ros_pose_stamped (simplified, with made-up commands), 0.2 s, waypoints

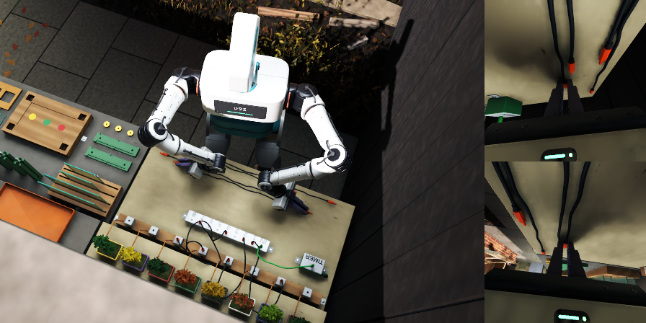R 286 -240 20, -17 -70 -70, 97 -22 -2, 10. L 413 318 17, 14 69 -71, -98 20 0, 11. Base. Camera 990 117 1793, -39 -5 -92, -15 99 2
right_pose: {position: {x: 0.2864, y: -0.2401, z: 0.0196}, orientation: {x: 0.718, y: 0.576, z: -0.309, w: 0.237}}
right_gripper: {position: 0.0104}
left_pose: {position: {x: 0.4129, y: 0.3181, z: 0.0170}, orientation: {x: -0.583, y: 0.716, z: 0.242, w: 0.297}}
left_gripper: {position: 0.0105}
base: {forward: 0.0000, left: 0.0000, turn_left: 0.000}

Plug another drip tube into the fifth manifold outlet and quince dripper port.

right_pose: {position: {x: 0.2893, y: -0.2384, z: 0.0248}, orientation: {x: 0.724, y: 0.576, z: -0.295, w: 0.239}}
right_gripper: {position: 0.0003}
left_pose: {position: {x: 0.4129, y: 0.3159, z: 0.0241}, orientation: {x: -0.589, y: 0.714, z: 0.238, w: 0.294}}
left_gripper: {position: 0.0000}
